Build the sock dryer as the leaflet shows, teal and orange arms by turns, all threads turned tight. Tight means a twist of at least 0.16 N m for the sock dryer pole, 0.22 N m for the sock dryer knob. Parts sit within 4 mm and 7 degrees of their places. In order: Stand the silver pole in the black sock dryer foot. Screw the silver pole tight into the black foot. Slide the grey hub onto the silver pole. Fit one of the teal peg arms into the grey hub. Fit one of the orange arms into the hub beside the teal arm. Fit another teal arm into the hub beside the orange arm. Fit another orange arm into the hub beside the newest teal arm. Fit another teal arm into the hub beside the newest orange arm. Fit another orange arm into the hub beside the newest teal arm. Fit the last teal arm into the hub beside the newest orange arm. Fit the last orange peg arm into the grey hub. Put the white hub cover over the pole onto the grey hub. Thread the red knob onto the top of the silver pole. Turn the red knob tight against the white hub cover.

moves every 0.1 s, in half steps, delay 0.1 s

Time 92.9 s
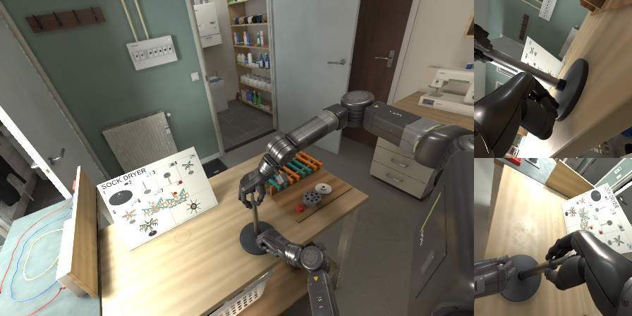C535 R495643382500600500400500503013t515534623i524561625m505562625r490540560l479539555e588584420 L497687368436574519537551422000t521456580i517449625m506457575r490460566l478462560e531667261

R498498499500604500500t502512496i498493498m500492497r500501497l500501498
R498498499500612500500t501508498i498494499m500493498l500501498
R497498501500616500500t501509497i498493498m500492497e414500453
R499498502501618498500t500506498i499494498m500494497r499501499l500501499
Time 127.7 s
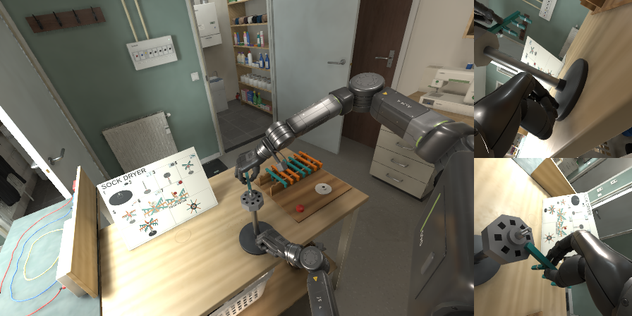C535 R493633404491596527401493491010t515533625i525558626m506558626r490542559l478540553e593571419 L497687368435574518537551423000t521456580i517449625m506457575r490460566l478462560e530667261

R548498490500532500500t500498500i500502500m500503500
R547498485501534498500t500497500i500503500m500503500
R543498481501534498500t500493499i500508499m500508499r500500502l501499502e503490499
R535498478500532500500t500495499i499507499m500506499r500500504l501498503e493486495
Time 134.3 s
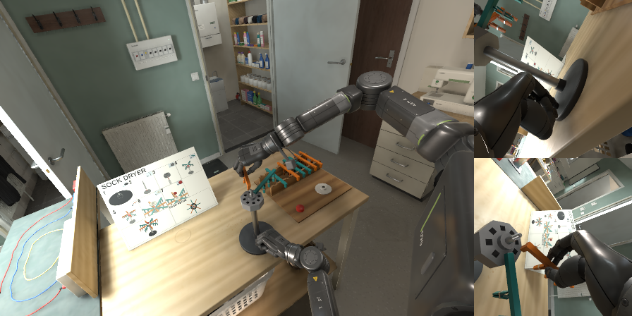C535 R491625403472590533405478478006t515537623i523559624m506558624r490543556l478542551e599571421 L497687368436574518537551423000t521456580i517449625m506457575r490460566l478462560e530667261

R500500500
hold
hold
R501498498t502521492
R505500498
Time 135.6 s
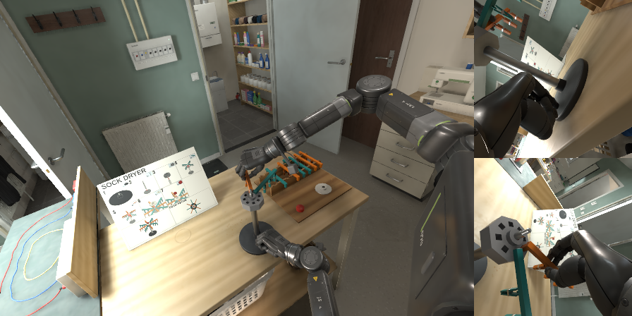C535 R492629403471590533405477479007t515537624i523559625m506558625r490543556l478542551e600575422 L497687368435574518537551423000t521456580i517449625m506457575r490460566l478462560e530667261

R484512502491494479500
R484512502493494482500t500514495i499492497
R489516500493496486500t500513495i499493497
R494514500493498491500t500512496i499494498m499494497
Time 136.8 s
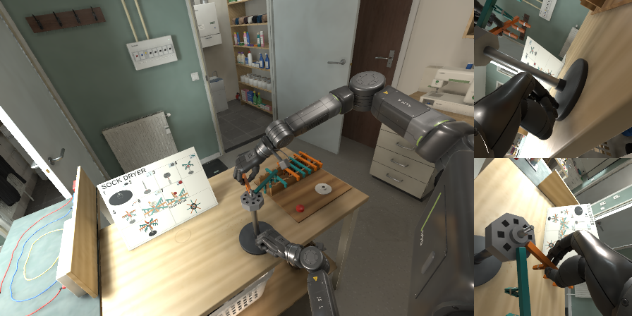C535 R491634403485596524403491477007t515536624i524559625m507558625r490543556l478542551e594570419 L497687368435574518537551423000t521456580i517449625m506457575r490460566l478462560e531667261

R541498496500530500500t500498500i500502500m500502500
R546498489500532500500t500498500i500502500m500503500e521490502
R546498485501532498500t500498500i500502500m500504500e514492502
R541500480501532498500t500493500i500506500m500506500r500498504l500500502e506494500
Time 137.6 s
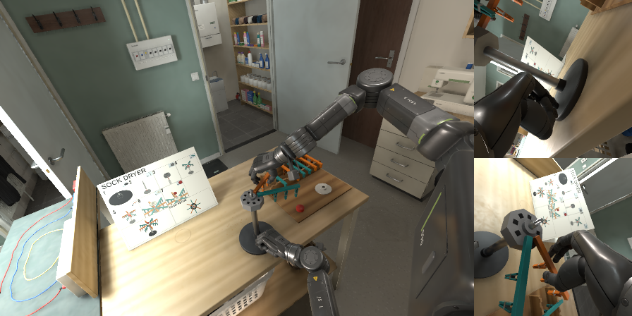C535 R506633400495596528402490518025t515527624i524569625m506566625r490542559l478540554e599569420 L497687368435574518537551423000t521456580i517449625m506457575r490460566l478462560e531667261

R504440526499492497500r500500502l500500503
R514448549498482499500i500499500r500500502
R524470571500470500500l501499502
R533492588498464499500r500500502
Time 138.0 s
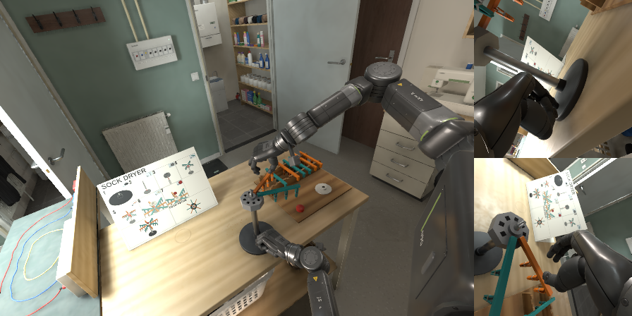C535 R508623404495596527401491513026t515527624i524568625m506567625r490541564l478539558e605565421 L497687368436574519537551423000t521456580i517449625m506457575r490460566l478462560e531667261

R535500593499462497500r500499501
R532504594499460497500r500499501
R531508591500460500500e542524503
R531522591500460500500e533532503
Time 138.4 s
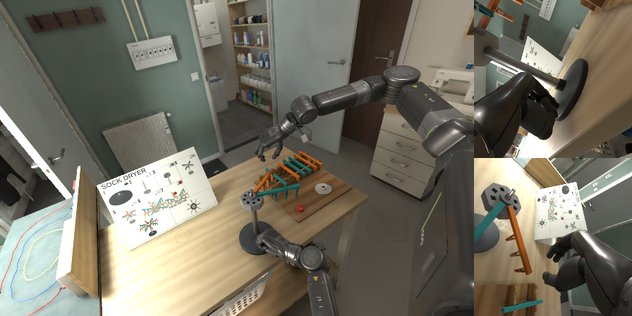C535 R515623422490596524401492488026t515527624i524567625m506567625r490541565l479539559e620571423 L497687368435574518537551423000t521456580i517449625m506457575r490460566l478462560e530667261

R532540589501462498500
R527560579501466498500
R524576567500470500500
R518592551500476500500
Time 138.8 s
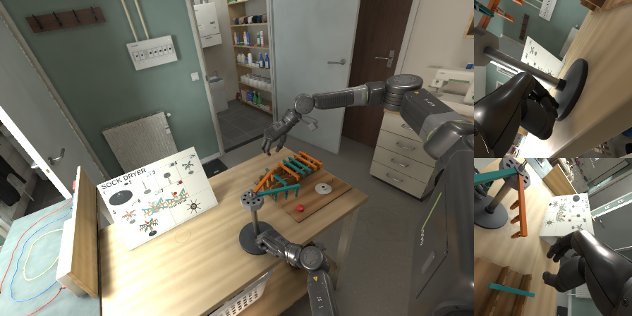C535 R521630440484597520407493463026t515527624i524567625m506567625r490541566l479539559e624578424 L497687368435574518537551423000t521456580i517449625m506457575r490460566l478462560e530667261

R512600538501482498500
R508606527501488498500e475542502
R507608520501490498500
R503602512
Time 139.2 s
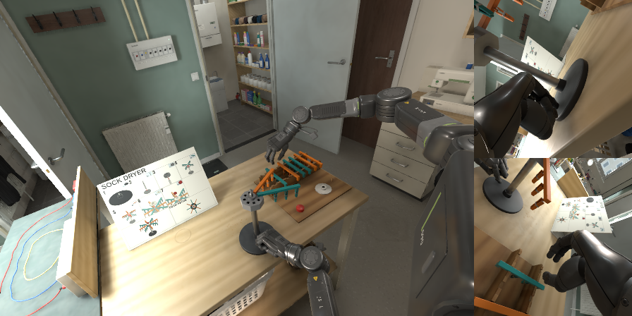C535 R524650449482597517413493451026t515527624i524567625m506567625r490541566l479539559e620588424 L497687368435574518537551423000t521456580i517449625m506457575r490460566l478462560e530666261

R500594504
R499574502
R498554499 Li501503498
R498532499
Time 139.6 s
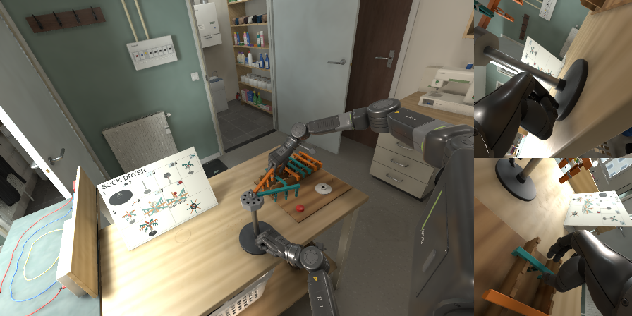C535 R525669451482597517414493449026t515527624i524567625m506567625r490541566l479539559e616597424 L497687368435574518537551423000t521456580i517449625m506457575r490460566l478462560e531666261

R499514497
hold
hold
hold
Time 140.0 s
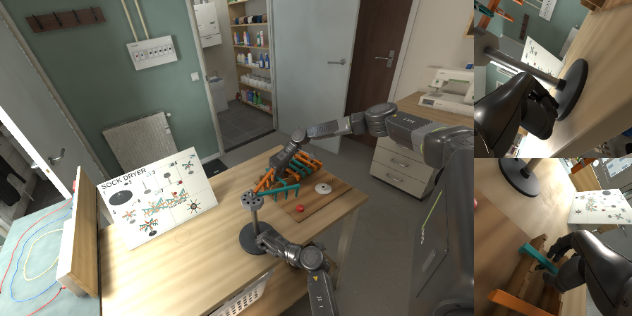C535 R525673451482597517414493449026t515527624i524567625m506567625r490541566l479539559e615600424 L497687368435574518537551423000t521456580i517449625m506457575r490460566l478462560e531666261

R500500500499498502500t500502500i500497500m500498500
R501502498498498504500t500504500i500495500m500496500
Ri500495500m500496500
Rt500504500i500495500m500495500
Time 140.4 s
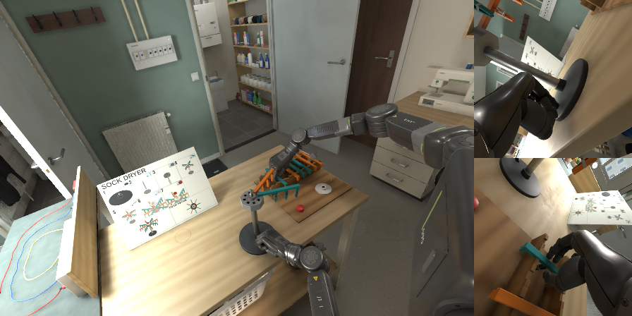C535 R525674451481597517415492448020t515529624i524564625m506565625r490541566l479539559e615601423 L497687368435574518537551423000t521456580i517449625m506457575r490460566l478462560e531666261

Rt500503500i500495500m500495500
R498500499t500503500
Rt500503500m500497500
Ri500498499
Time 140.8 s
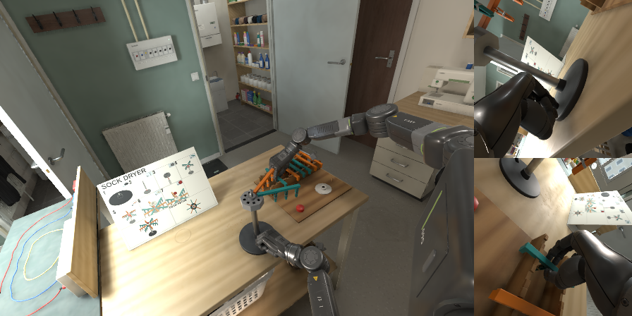C535 R525674451480597517415491448012t515533624i524559626m506560625r490541566l479539559e616601423 L497687368435574518537551423000t521456580i517449625m506457575r490460566l478462560e531666261

Rt501513496i499492497m500494497r500500498l500501499
R498494499t502523490i498487495m499489494r500500497l500500497
R498478499t503524490i497487495m499488494l501500497
R499458497i497486495r500500497l501500497
R501434498t503523490m500488495r500500497l501501498
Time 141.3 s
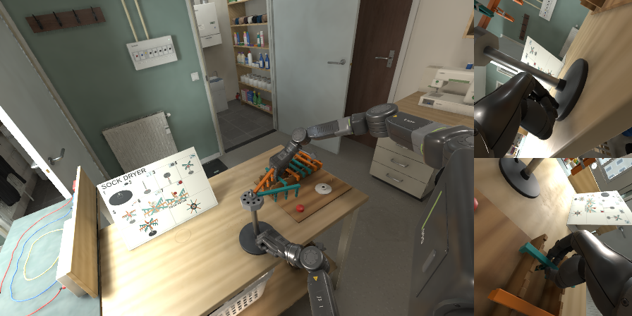C535 R525673451480597516415491448006t515536623i524558625m506558624r490540563l479539557e616600424 L497687368435574518537551423000t521456580i517449625m506457575r490460566l478462560e531666261

R499414497m500489495l500500498
R496396498t502521492i498488496m500490496r500500497l500500498e518452503
R494388493500500500500t502517493i498490496m500491496l500500498e516450503
R491384490t501514495i498491497m500493497r500501497l500501498e515456500
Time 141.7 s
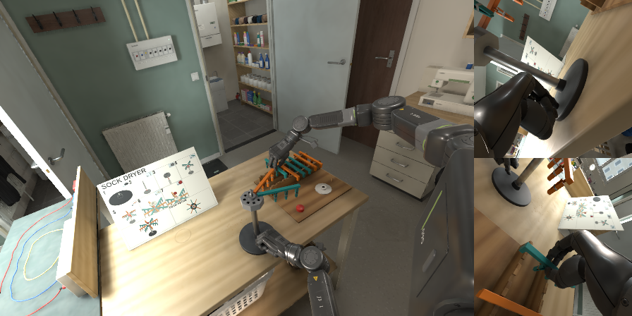C535 R525657451480597517415491448006t515536623i524557625m506558625r490540560l479539554e620593424 L497687368435574518537551423000t521456580i517449625m506457575r490460566l478462560e531666261

R487386484501502503500t501511496i499493497m499495497l500501498e513458499 Le502502501
R480388474501504503500t501509497i499494498m499496498
R474396465501506503500t501508497i499495498r499501498l500501499
R462404451502510505500t501511497i499494498m500495498
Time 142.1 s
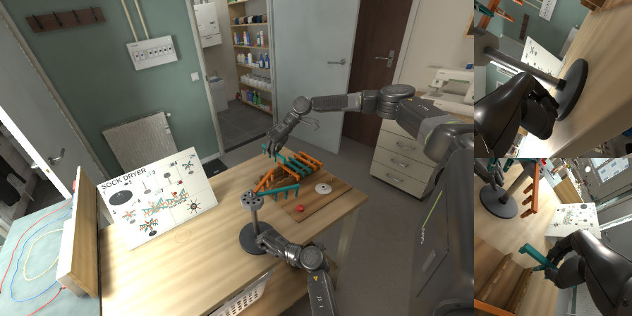C535 R523634448479596518414491450007t515535624i524557625m506558625r491541557l479540552e622584424 L497687368435574518537551423000t521456580i517449625m506457575r490460566l478462560e531666261

R451418436503512508500t502515495i499492497m500494497r499501499
R442442421503514508500t502518494i498491497m500492497r500501499l500501500e484464497
R437464413503514508500e477464497
R431484406504516510500i498490497e467468497
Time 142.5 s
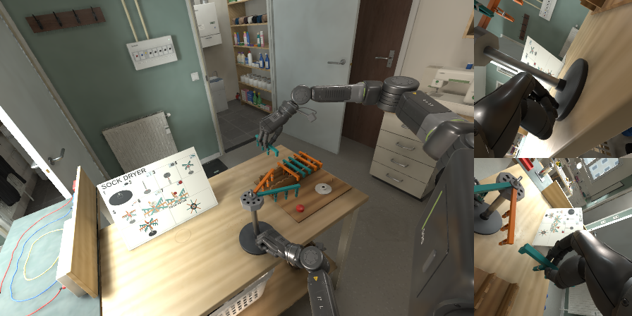C535 R514617436476595521411488456007t515535624i524557625m506558625r490542556l478541551e621577424 L497687368435574518537551423000t521456580i517449625m506457575r490460566l478462560e531666261

R429498405503518512500t502516495i499490497r500501500e458470495
R429506405503518512500t502514495i499491497m499493497
R430508408504516510500t501512496i498493497m499494497
R436522414503516508500t501509497i498495498m499496498
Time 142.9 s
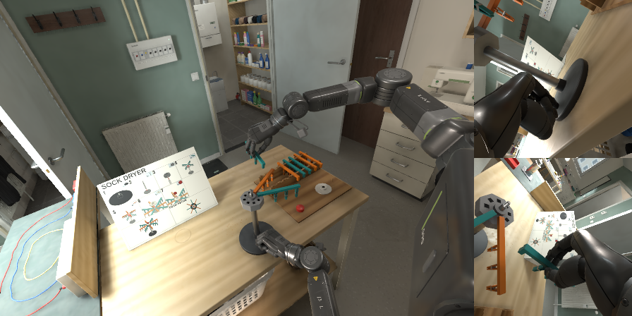C535 R501616418472592527408482466007t515535624i524556626m507558625r490543556l478542551e612571423 L497687368435574518537551423000t521456580i517449625m506457575r490460566l478462560e531666261

R447536430503514508500t501507498i499496499m500497499
R467544456t501506498i500496499m500498499
R484542480500504504500t501508498m500497499
R495528496t501507498i499496498
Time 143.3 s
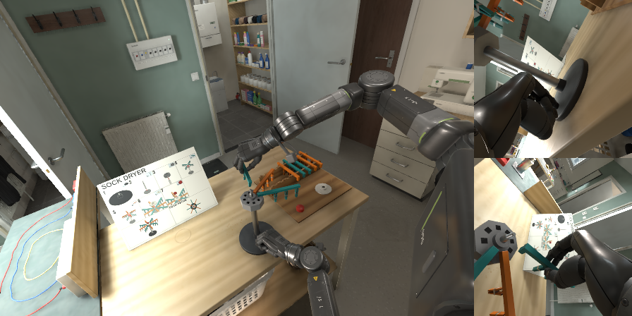C535 R490622403470590532406478474008t515534624i524557626m506558625r490543556l478542551e600571421 L497687368436574519537551423000t521456580i517449625m506457575r490460566l478462560e531666261

hold
Rt501506499m500497499
Rt501508498
Rt502510497i499495499m500496498
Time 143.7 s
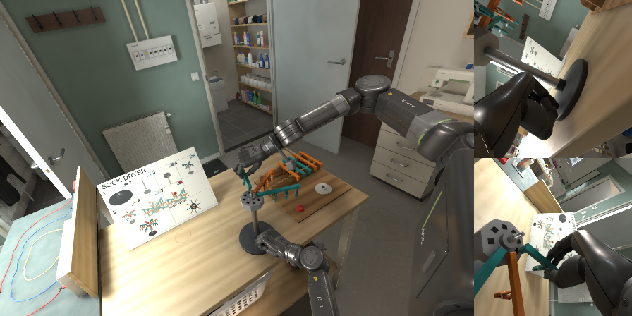C535 R490626403470590532406477475008t515534624i524557625m506558625r490543556l478542551e599574422 L497687368435574518537551423000t521456580i517449625m506457575r490460566l478462560e531666261

R496502498
R494506498t501509497
R494510498t501507498
R496512498t500506498m499497499
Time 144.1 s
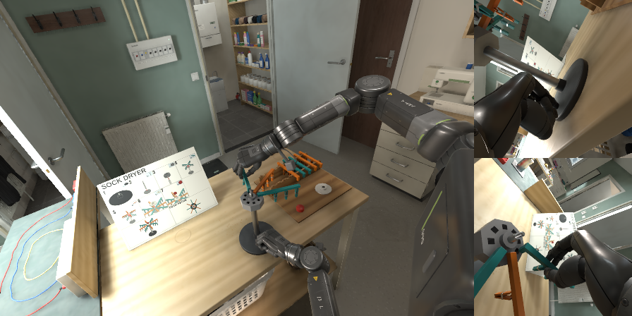C535 R489627403470590532406477475008t516535624i524557626m507558625r490543556l478542551e599574422 L497687368435574518537551423000t521456580i517449625m506457575r490460566l478462560e531666261

R501510498i499496498r500499501
R505506498t501505499i499497499l501499501
R503504499500500496500m500498499r500499502l501499502
R497506501496502490500t501509498i500496499m500497499e485482494
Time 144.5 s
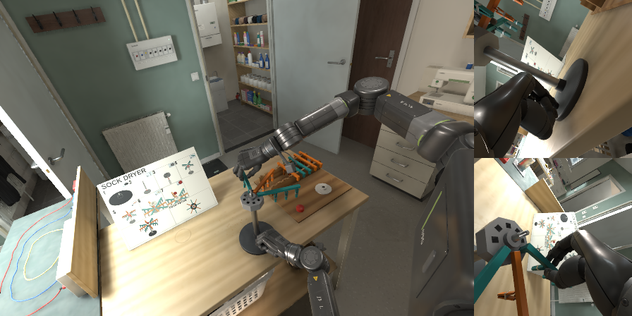C535 R490629403470590531406477475008t515534624i523557625m506558625r490542557l478542551e599576422 L497687368435574518537551423000t521456580i517449625m506457575r490460566l478462560e531666261

R491510501494504484500i500495498r500501500l500501500
R488514502494504482500t500507498
R489516500494502482500t500505498i499496499m500498499r500500499l500500499
R494516500495502487500t500504499i499498499r500499501l500499501
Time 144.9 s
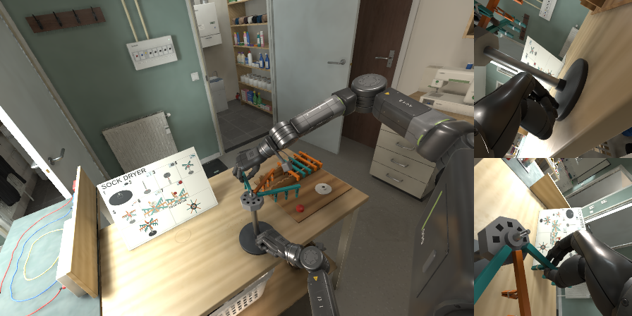C535 R489631403479593529404485477008t516534624i524557625m506558625r490543558l478542552e595573420 L497687368435574518537551423000t521456580i517449625m506457575r490460566l478462560e531666261

R496512498494500493500t501504499m500499499r500499502l501499502
R498506499l501499502
Rt501507498i499497499m500498499
Rt501510497i499495499m500496499r500500499
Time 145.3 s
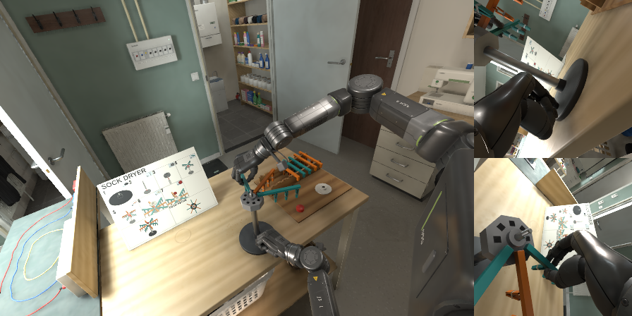C535 R489634403484595526403490478009t515533624i524557625m506558625r490542559l479541554e592572420 L497687368435574518537551423000t521456580i517449625m506457575r490460566l478462560e531666261

Rt501512496m500495498r500501498l500501498
Rt501512496i499494498
R501500498500502500500t501509497i499496498m500496498l500500499
R513500501501514498500t500503499i500499499m500499499r500499501l500499501
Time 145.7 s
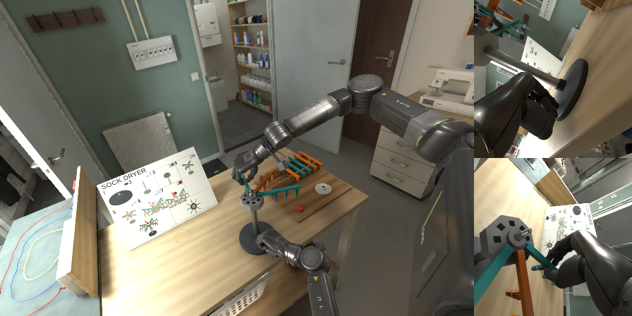C535 R489633403484595526403490478008t515535624i524557626m506558625r490543558l479541553e592572420 L497687368435574518537551423000t521456580i517449625m506457575r490460566l478462560e531666261

R530500502501526498500t500499500i500501500m500501500
R541498500500534500500t500498500i500501500m500502500
R550498495500534500500t500498500i500502500m500502500
R551500487500534500500t500497500i500502500m500503500e518494503
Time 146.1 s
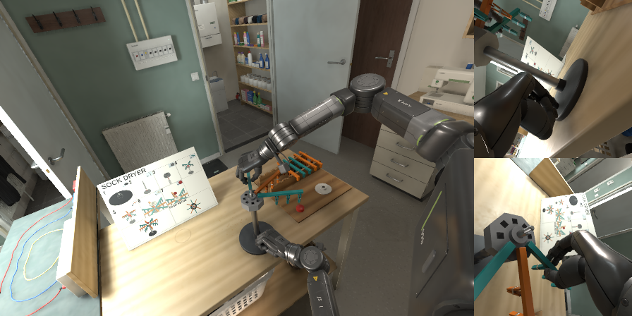C535 R494634404489595528401490492011t515533624i524559626m507559625r490542559l478540553e595572420 L497687368436574518537551423000t521456580i517449625m506457575r490460566l478462560e531666261

R549500482500534500500t500494500i500507500m500507500r500500501l501500501
R542500479500534500500t500493500i500509500m500507500r500499503l500500503
R530494480500532500500t500496500i500507500r500498503l500500503
R516478487501522498500i500502500r500498503l500500503
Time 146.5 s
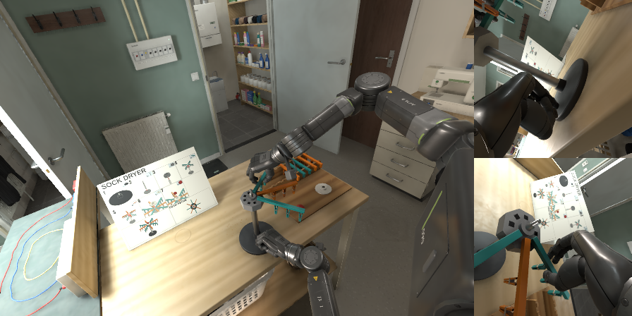C535 R505634401495595530402490516022t515527624i524565626m507565625r490541560l479540554e598572421 L497687368435574518537551423000t521456580i517449625m506457575r490460566l478462560e531666261

R505460498501508498500r500499503
R506444518501494498500l500500502
R518444540499484497500e559478505
R537460568498474499500r500500502e591496510
